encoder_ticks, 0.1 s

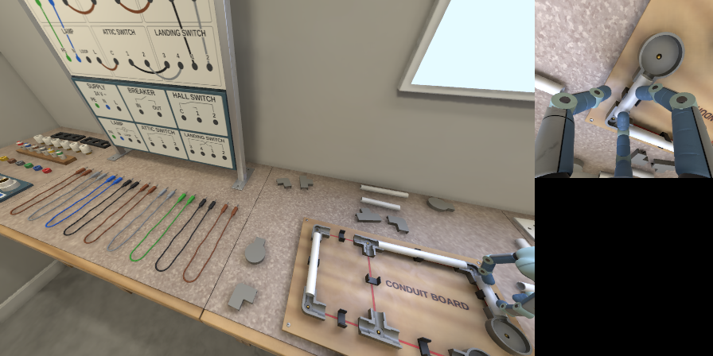R joints 44 -2 111 11 62 -131, 294 -253 49, 0 1 -100, 13 99 1, 38, tips 0 -28 146, 23 12 144, -23 12 144. Torso joints 79. Base. Camera 85 226 483, 75 12 -65, 16 -99 0
2552,2030,3312,2170,2749,557,38,0,-28,146,23,12,144,-23,12,144,79,0,0,2048

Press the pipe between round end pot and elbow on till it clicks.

2546,2043,3326,2162,2724,564,42,0,-27,146,25,15,149,-25,15,149,79,0,0,2048
